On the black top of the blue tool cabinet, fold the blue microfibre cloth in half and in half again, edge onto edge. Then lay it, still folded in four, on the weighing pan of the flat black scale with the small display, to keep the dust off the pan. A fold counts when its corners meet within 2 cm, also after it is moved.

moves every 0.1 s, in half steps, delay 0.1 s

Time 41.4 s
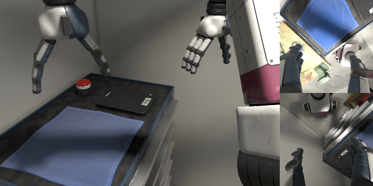C529 R553561411500600500409500458126t500425645i523574647m500574647r477574647e630492394 L462549359500600500591500542126t500576645i523426647m500426647r477426647e542493356

hold
Li500498499r500498499
Li500490495r500490495
Li500486493r500486493
L500500500i500480489r500480489
Li500485491r500485491
Li500487491r500487491
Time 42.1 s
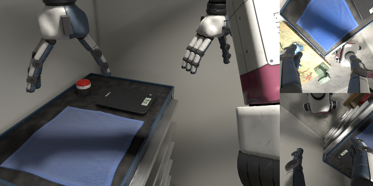C529 R553561411500600500409500458126t500425645i523574647m500574647r477574647e630492394 L462549359500600500591500542126t500576645i523409638m500426647r477409638e542493356

Li500490492r500490492
hold
hold
Ri500503499r500503499 Li500499499r500499499
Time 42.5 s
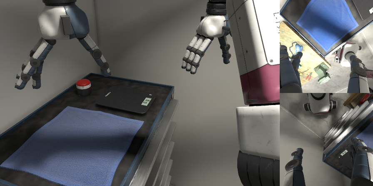C529 R553561411500600500409500458126t500425645i523574647m500574647r477574647e630492394 L462549359500600500591500542126t500576645i523398630m500426647r477398630e542493356

Ri500511495r500511495
Ri500517491r500517491
Ri500521487r500521487
Ri500517489r500517489
Ri500512492r500512492
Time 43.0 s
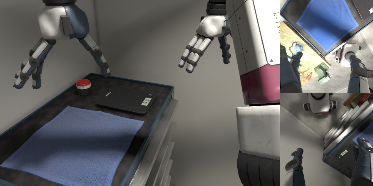C529 R553561411500600500409500458126t500425645i523589639m500574647r477589639e630492394 L462549359500600500591500542126t500576645i523398629m500426647r477398629e542493356

Ri500507494r500507494
Ri500504496r500504496
Rt500501500m500499500 Lt500499500m500501500
R486508497503492503500t500509500m500491500 L492512518501494502500t500491500m500509500
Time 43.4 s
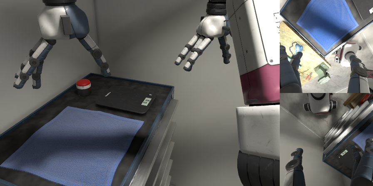C529 R553561411500600500409500458126t500424645i523601631m500574647r477601631e630492394 L462549359500600500591500542126t500576645i523398629m500426647r477398629e542493356

R461520494509480505500t500512500m500488500 L478530546503484503500t500488500m500512500
R443532493514472507500t500511500m500489500 L466542566505476502500t500489500m500511500
R439534493515468511500t500509499m500490499 L461546570505474502500t500491499m500511499
R441532492513468512500t500508499m500489499 L465546568506476504500t500493500m500511500
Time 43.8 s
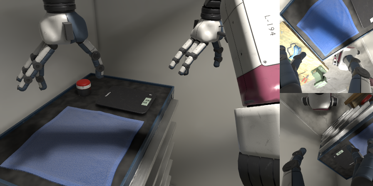C529 R544566410495600507416500445108t500436645i523602629m500561647r477602629e624494392 L457555369499600502585500553108t500564645i523398629m500439647r477398629e537498362

R443532493513468512500t500507500m500489500 L468544569505476507500t500494500m500511500
R441534494512470514500t500506500m500488500 L467546572505474507500t500494500m500512500e475544538
R441536492512470514500t500507500m500487500 L464550571507474506500t500493499m500512500e475548538
R443538493512468514500t500508500m500488500 L466550570507476506500t500492499m500512500
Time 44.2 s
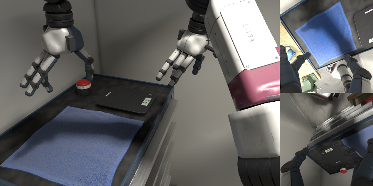C529 R532573409484598514431499428087t500443645i523602629m500548647r477602629e617498392 L450565384494600504574501567087t500557646i523398629m500452647r477398629e531507369

R443538493510468515500t500509500m500488500e477530524 L466550570505476507500t500492499m500512500
R443542493509468516500t500509500m500488500e479542543 L466552570505476507500t500492500m500512500
R439544494507470517500t500509500m500489500e479546543 L465558573504474505500t500491500m500511500
R441544494507470517500t500509500m500495500e479548539 L464558571505474507500t500490500m500505500
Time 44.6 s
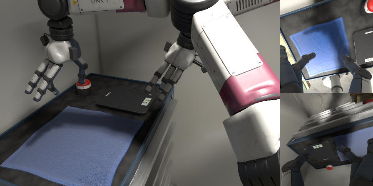C529 R521580407473595516447499415067t500451645i523602629m500535647r477602629e613503397 L443574397490599506563502578067t500550645i523398629m500464647r477398629e526515374

R441544492507468517500t500509500m500496500e479556543 L465558568503476507500t500490500m500504500e463552515
R441548494506468519500t500511500e481566549 L466558570503476507500t500489500e455554507
R442550495506468519500t500511500e482574551 L465560573505476507500t500488500
R442550495503470518500t500501499i500500501m500497499r500500501e480582547 L464562571503474507500t500498500m500505499
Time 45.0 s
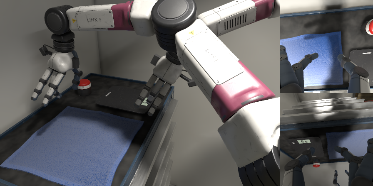C529 R508589406458590512468498405051t500460645i523602629m500529647r477602629e608515405 L436587412485599505547503588051t500539645i523398629m500471647r477398629e518527377

R442548495503470518500t500503499i500499501m500492498r500499501e481590542 L464560571503474507500t500496499i500504503m500510498r500504503
R457536496502476514500i500500501m500499500r500500501e487572531 L474546554502482506500t500499500i500500499m500501500r500500499
R480516498t500506499i500498502m500496499r500498502e495536515 L486520525t500495499i500501500m500503499r500501500
R497500497t500503500i500501500m500504501r500501500 Lt500496500i500497498m500495501r500497498
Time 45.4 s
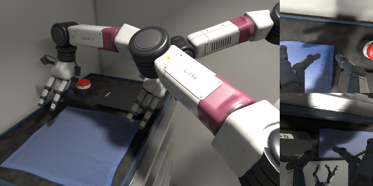C529 R496599405447584504489497401041t500465645i523602629m500524645r477602629e604533414 L429599426480598503531504595039t500534645i523400631m500477646r477400631e505544377

Rt500500501m500502500 Li500499500r500499500
Rt500502501m500504501 L499502503i500499500r500499500
hold
Rt500503500
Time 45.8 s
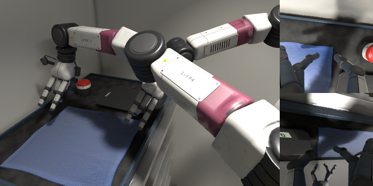C529 R496599405446584503490497401041t500467645i523602630m500526646r477602630e604534414 L428599426480598504531503595039t500530645i523397629m500473646r477397629e504544376

Ri500502498r500502498 L502496499
R500500500
R500500500 L500500500
hold
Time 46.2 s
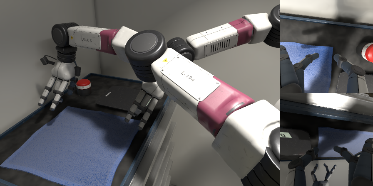C529 R496599405446584503490497401040t500470645i523601631m500528647r477601631e604534414 L429599426479598504531503595039t500530645i523397629m500472647r477397629e505544377

hold
hold
R501536502e497526510 L501536502498500494500
R503568501e494550517 L503568503498500490500
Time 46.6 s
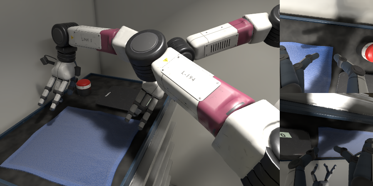C529 R496599404446584503490497401040t500470645i523601631m500528647r477601631e604534414 L429599426479598504531503595039t500530645i523397629m500472647r477397629e505544377

R501574502e496552517 L502574504499500492500
R499552503e498540512 L501552502
R502524499e499526507 L503524501500500500500
R501508497e502512504 L502510499
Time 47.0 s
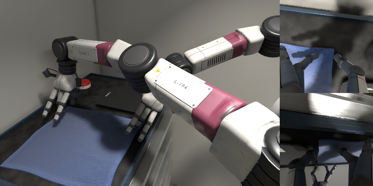C529 R496613405446584503490497401040t500470645i523601631m500528647r477601631e603544418 L429612426484599503531502595039t500530645i523397629m500472647r477397629e501552376

hold
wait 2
R500506500
Rt500504500i500502498m500496500r500502498 L500504500t500497500m500503500
Rt500505500m500495500 Lt500496500m500504500
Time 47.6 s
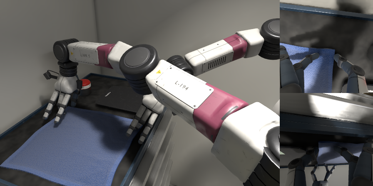C529 R496613405445584504490498401040t500470645i523601631m500527647r477601631e604545418 L430613426484599502531503595039t500530645i523397629m500473646r477397629e501552376

hold
Rt500505500m500495500 L499504503t500496500m500504500
R499508498t500506500m500495500 Lt500496500m500504500
Rm500495500 Lt500496500
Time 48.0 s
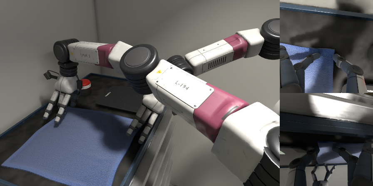C529 R496613405445584504490498401033t500472645i523601631m500523647r477601631e604544418 L430613427484599502531503595032t500526645i523397629m500476646r477397629e501553376

Rt500506500m500495500 Lt500496500m500504500
Rt500506500m500495500 Lt500496500
Rt500506499m500495500 Lt500496501m500504501
Rt500507499m500495500 Lt500496501
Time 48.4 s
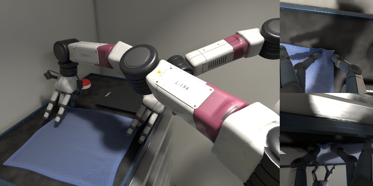C529 R496613405445584504489498401026t500474646i523601631m500518647r477601631e604544418 L430613427484599503531503595025t500522645i523397629m500479646r477397629e501553376

R498508496497500499500t500507499m500495500 Lt500496500m500504500
Rm500495500 Lt500494500m500505500
Rt500506500m500494500 Lt500494500m500505500
Rt500506500m500494500 Lm500505500
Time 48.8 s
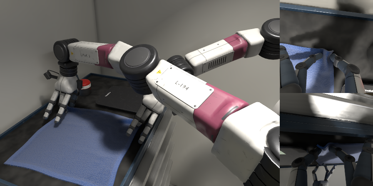C529 R496613405445584504489498401017t500478645i523601631m500513647r477601631e604544418 L430613427484599503531503595018t500518645i523397629m500483646r477397629e501553376

Rm500494500 Lt500494500m500505500
Rt500506500m500494500 Lt500494499m500505500
Rt500507499m500494499 Lt500494499m500504500
Rm500494499r500502498 Lt500494500m500504501
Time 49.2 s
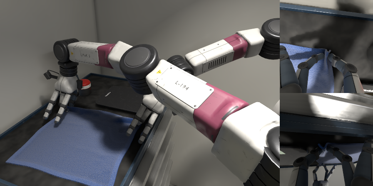C529 R496613405445584504489498401007t500482646i523601631m500506647r477601631e604544418 L430613427484599503531503595006t500512645i523397629m500488646r477397629e501553376

Rt500507499m500494499 Lm500504500
Lt500495500m500500501
Rt500507499m500499499 Lt500493499
Rt500504498i500502498m500495498 Lt500493499m500500499
Rt500508497i500500499m500490496r500501499 Lt500496498m500504498
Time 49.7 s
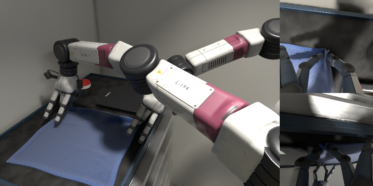C529 R496613405445584504489498401004t500483646i523601631m500505648r477600632e604544418 L430612427484599503531503595004t500510646i523397629m500488647r477397629e501553376

Rt500510496i500497502m500485493r500498502 Lt500494497i500501501m500510497r500501501
Rt500511496i500494505m500484493r500494504 Lt500491495i500505504m500515494r500505504
Ri500494504r500493505 Lt500490495i500508507m500516494r500508506
Ri500496503r500493505
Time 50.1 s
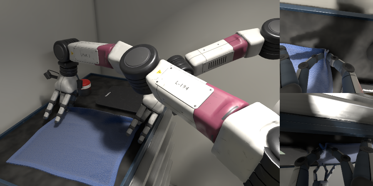C529 R496613405445584504489498401003t500483646i523595636m500504647r477597634e604544418 L430613427484599503531503595003t500509646i523399631m500488647r477399631e501553376

Ri500497502r500493504 Li500506505r500506505
Ri500494504r500493504 Li500507505r500507504
Ri500496503r500493504 Lr500507504
Ri500496502r500493504 Lr500507504
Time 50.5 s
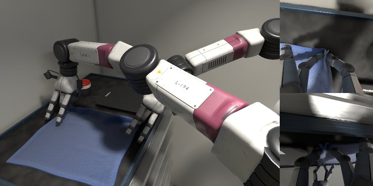C529 R496613405445584504489498401003t500483646i523590639m500504647r477588640e604544418 L430613427484599503531503595003t500509645i523407637m500488647r477407637e501553376

Ri500498501r500493504 Li500503502r500507504
R500492506498500496500i500499500r500494503 L500490506501500502500i500504502r500507504
R503460518500500494500i500496502 L505458517502500506500r500507504
R508430529499502492500t500510496i500495503m500487494r500497501 L509430529504500509500t500491496m500514495r500506503
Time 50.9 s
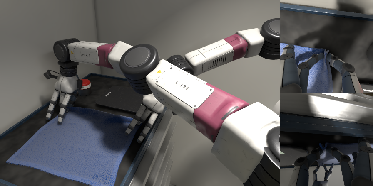C529 R496612405446584503489497401003t500483646i523588641m500504647r477581644e604544418 L430612427484599503531503595003t500509645i523412640m500488647r477416642e501552376

R512420530499502492500t500507497m500491496r500499500e511472500 L515420531503500512500t500494497i500503502m500510497r500503501
R510422530499504492500t500507498i500498501m500492497r500504498e508478499 L512424530503500514500t500495498i500502501m500508498r500498499
R509426533500506494500i500502498r500507497 L510428530503502514500i500500499r500494497
R508424531498506494500i500503498r500507496 L510424530506502515500i500498498m500508497r500493497
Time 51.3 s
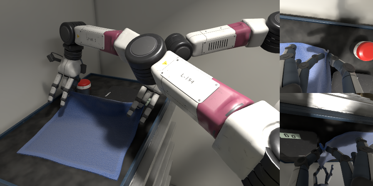C529 R498597411451587504488497401003t500483646i523583643m500504647r477579645e606539418 L432597433476597505531503595003t500509646i523416642m500488647r477421644e505545377

R508422525498508496500i500504498r500506497 L511420526507500517500i500497498r500494497
R505426511501512502500i500503498 L505428513505500513500i500497498
R498438490501514508500 L497438493
R489466468500514511500i500501499r500501499 L489464468498500496500i500498499
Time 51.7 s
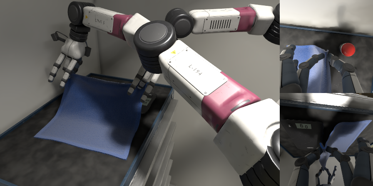C529 R500581416453588506481497402004t500483646i523587641m500505648r477587641e607531416 L433581438466594509531502595003t500510646i523414641m500488647r477414641e510538378

R483506447498512512500e497490488 L481506447494500485500r500499499
R484528450499508509500 L480528452492500481500
R490522476500504504500 L488522475
R498504494 L498504494498500496500
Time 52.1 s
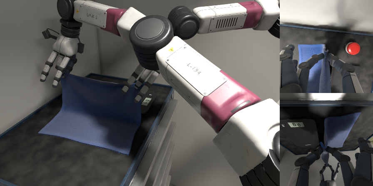C529 R497579408447584510473495404003t500483646i523587640m500505648r477588640e607527413 L430579430473596506531503595003t500510646i523412640m500488647r477413640e506536375

hold
hold
L497506499
L500502500
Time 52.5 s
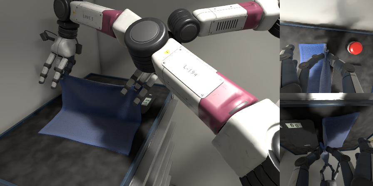C529 R497580407447584510473495404003t500483646i523587640m500505648r477588640e607527413 L430579429474597506531503595003t500510646i523412640m500488647r477412640e504537374

R501500502
R499502503
hold
R501500502
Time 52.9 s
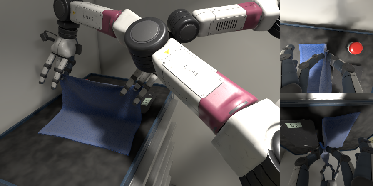C529 R497580407447584510473495404003t500483646i523587640m500505648r477588640e606528413 L430579429474596506531503595003t500510646i523412640m500488647r477412640e504537374

hold
hold
hold
hold
R498504501501500502500 L498504496500498500500
